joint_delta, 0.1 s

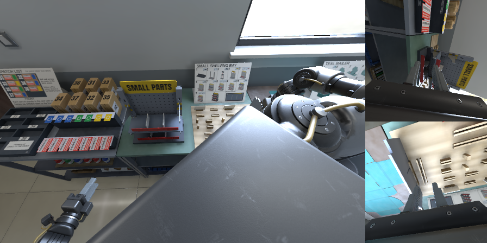R joints 96 122 -115 104 -60 -13 -71, 146 -714 207, 15 -15 -98, 64 77 -2, 30. L joints -8 47 -31 123 -11 -19 118, 422 189 187, 67 -61 -42, 22 -37 90, 30. Torso joints 930. Base. Head -41 56. Camera 104 -47 794, 43 -37 -83, -65 -76 0

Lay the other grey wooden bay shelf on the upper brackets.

R516530465404555546379500 L499498499496501502497500 T503 B500500500
